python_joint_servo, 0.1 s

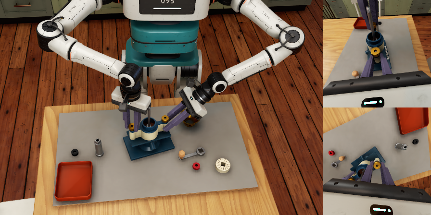R joints 89 33 -98 98 -92 82 -90, 464 -132 151, 0 0 -100, -42 -91 0, 26. L joints 77 43 -111 113 -120 19 10, 424 -7 104, 23 -71 -66, -95 -30 0, 22. Torso joints 385. Base. Camera 1342 -95 1254, -66 5 -75, 4 100 3
right.servo_j([1.553, 0.573, -1.705, 1.709, -1.609, 1.433, -1.565])
right.gripper.move(0.026)
left.servo_j([1.343, 0.750, -1.935, 1.968, -2.100, 0.330, 0.182])
left.gripper.move(0.022)
torso.move(0.385)
base.move(0.000, 0.000, 0.000)

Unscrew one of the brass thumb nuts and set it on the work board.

right.servo_j([1.551, 0.575, -1.702, 1.710, -1.611, 1.433, -2.010])
right.gripper.move(0.000)
left.servo_j([1.340, 0.751, -1.931, 1.968, -2.102, 0.330, 0.186])
left.gripper.move(0.000)
